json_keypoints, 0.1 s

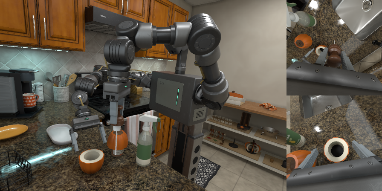R 620 52 112, -4 64 -76, 100 6 0, 110. L 588 214 288, 0 0 -100, 76 65 0, 41. Base. Camera 810 639 480, -59 -77 -23, -80 59 8
{"right": {"points": [624.4, -25.5, 203.7, 554.9, 48.0, 112.0, 684.7, 55.5, 111.8]}, "left": {"points": [587.1, 213.6, 407.8, 611.0, 233.7, 288.0, 564.1, 193.9, 287.7]}, "base": [0.0, 0.0, 0.000]}

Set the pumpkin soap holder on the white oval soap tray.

{"right": {"points": [624.8, -25.0, 204.0, 555.5, 48.5, 112.2, 685.3, 55.7, 112.0]}, "left": {"points": [586.9, 214.0, 407.9, 607.1, 230.9, 288.0, 567.6, 197.5, 287.8]}, "base": [0.3, 0.0, 0.000]}
